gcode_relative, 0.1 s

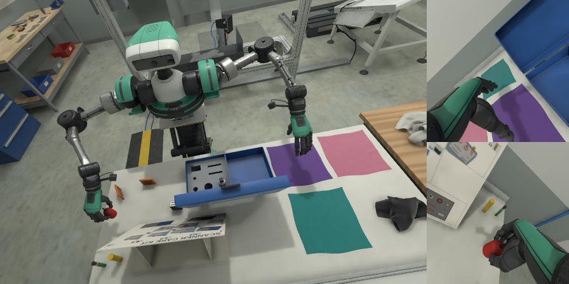R 529 -357 966, 0 -1 -100, 98 -22 0, 33, tips 15 23 124, 21 71 126, 4 71 126, -12 65 122, -28 67 109. L 401 518 1048, 0 0 -100, -100 0 0, 96, tips 15 12 123, 21 -106 124, 4 -106 125, -13 -107 122, -28 -104 102. Base. Camera 894 201 1781, -62 -4 -78, 12 98 -14

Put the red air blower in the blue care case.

T1 G91 G1 X-4.3 Y13.6 Z7.2 A0.0 B-0.1 C0.5 S30.4
T1 M100 (thumb) -0.1 -1.8 0.2
